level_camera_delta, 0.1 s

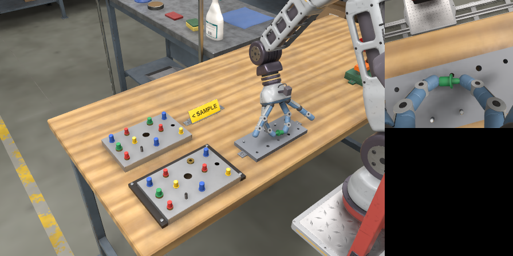R 270 702 870, 22 83 -52, -92 -1 -39, 126, tips 18 -104 128, 18 103 128, -18 22 149, -18 -21 149. Camera 757, -1 62 78, 100 2 0

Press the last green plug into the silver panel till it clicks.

R485505511499501499500t500499500i500500500m500493498r500506499
